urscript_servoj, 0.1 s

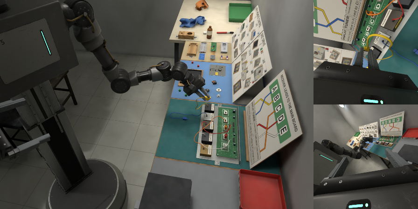R joints 58 45 -27 116 -64 30 -81, 464 -131 1359, -5 96 -26, 92 -5 -39, 110. L joints 9 10 54 89 -30 -57 -73, 479 648 936, 61 36 -71, -52 -50 -69, 14. Torso joints 922. Base. Camera 989 -196 1779, -53 51 -68, 72 70 -5
servoj([1.0079, 0.7889, -0.4684, 2.0256, -1.1212, 0.5301, -1.4140]) # right
rq_move(0) # right
servoj([0.1624, 0.1805, 0.9372, 1.5522, -0.5170, -1.0021, -1.2794]) # left
rq_move(223) # left
set_torso([0.922])
set_base([0.000, 0.000, 0.0000])

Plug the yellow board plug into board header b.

servoj([0.3080, 0.1338, 0.9693, 1.4810, -0.2922, -1.0760, -1.1099]) # left
rq_move(255) # left
set_base([0.000, 0.000, -0.0003])
